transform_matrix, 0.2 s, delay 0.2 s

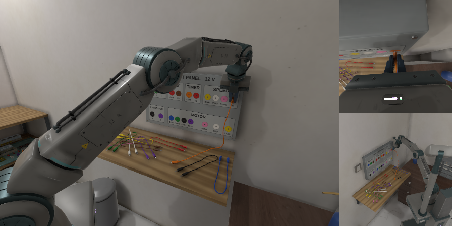R 787 185 310, 39 31 -87, 62 -79 0, 9. Base. Camera 212 -313 487, 42 84 -34, 90 -44 2
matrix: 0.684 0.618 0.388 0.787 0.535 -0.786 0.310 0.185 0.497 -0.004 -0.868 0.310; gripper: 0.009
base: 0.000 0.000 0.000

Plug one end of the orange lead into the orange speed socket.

matrix: 0.681 0.618 0.392 0.785 0.533 -0.786 0.313 0.184 0.502 -0.004 -0.865 0.309; gripper: 0.000
